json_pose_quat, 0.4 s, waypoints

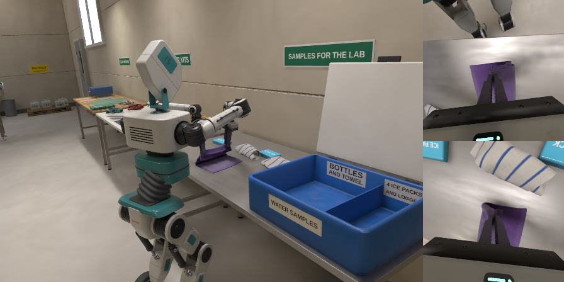R 566 -45 106, 5 20 -98, -23 -95 -20, 9. L 387 8 106, -5 -18 -98, 23 95 -19, 7. Base. Camera -962 -1156 687, 75 60 -28, 61 -79 -7
{"right": {"position": [0.566, -0.045, 0.106], "rotation": [0.101, -0.988, 0.118, -0.013], "gripper": 0.009}, "left": {"position": [0.387, 0.008, 0.106], "rotation": [0.013, -0.118, -0.988, 0.095], "gripper": 0.007}, "base": [0.000, 0.000, 0.000]}

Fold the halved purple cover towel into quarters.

{"right": {"position": [0.557, -0.086, 0.092], "rotation": [-0.001, -0.994, 0.106, -0.003], "gripper": 0.002}, "left": {"position": [0.376, -0.038, 0.090], "rotation": [0.012, -0.108, -0.986, 0.123], "gripper": 0.005}}
